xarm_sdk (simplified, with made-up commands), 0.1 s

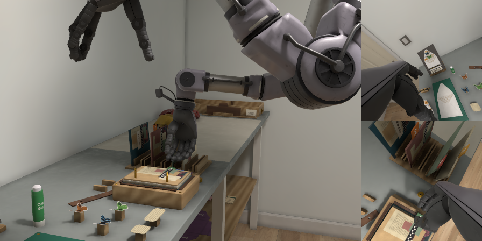R 463 -259 96, 31 67 -68, -23 -64 -73, 21, tips 15 29 124, 22 65 125, 5 65 125, -12 65 122, -32 66 109. L 527 210 393, 0 -1 -100, -100 0 0, 96, tips 15 12 123, 26 -105 124, 5 -106 125, -16 -106 122, -40 -102 103. Base. Camera 387 899 407, 4 -98 -18, -100 -4 1
right.set_servo_cartesian([463.0, -258.7, 95.6, -132.9, -2.5, -22.5])
right.set_gripper_position(184)
right.move_thumb(14.8, 29.0, 124.1)
right.move_index(22.0, 64.7, 125.2)
right.move_middle(5.0, 64.8, 125.1)
right.move_ring(-12.4, 65.1, 122.0)
right.move_little(-32.0, 66.0, 109.3)
left.set_servo_cartesian([526.7, 209.8, 393.4, -179.9, -0.3, -89.7])
left.set_gripper_position(850)
left.move_thumb(15.0, 12.0, 123.1)
left.move_index(25.9, -105.4, 124.4)
left.move_middle(5.0, -106.2, 125.3)
left.move_ring(-16.1, -106.4, 121.7)
left.move_little(-39.7, -102.0, 103.2)
base.move(0.0, 0.0, 0.0)

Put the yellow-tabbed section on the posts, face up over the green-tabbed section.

right.set_servo_cartesian([460.4, -267.0, 138.1, -136.4, -9.2, -10.7])
right.set_gripper_position(185)
right.move_thumb(14.9, 29.1, 123.9)
right.move_index(22.1, 64.2, 125.1)
right.move_middle(5.0, 64.6, 125.0)
right.move_ring(-12.6, 64.7, 121.5)
right.move_little(-31.7, 66.3, 109.4)
base.move(0.1, -0.1, 0.0)
